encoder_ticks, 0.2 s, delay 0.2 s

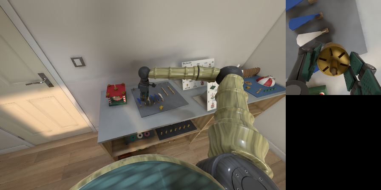R joints 96 56 80 114 91 85 6, 672 -250 928, -2 -1 -100, -79 62 0, 56. Torso joints 635. Base. Head -21 42. Camera 128 -30 1489, 69 -26 -68, -35 -94 0
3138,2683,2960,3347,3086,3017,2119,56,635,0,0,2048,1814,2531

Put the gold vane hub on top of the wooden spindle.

3157,2566,2988,3239,3127,3045,2137,52,634,0,0,2048,1814,2531
